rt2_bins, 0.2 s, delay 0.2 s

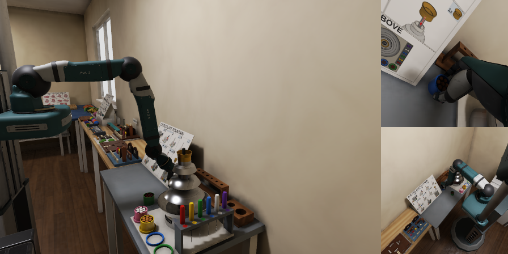R 596 26 36, 0 0 -100, 100 2 0, 30, tips 15 16 125, 14 78 126, 6 44 74. Base. Camera 325 -962 564, 31 92 -22, 95 -32 0

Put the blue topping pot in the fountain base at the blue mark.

0 128 128 128 128 128 128 222 128 131 128 128 126 128 128 128 127 128 128 128
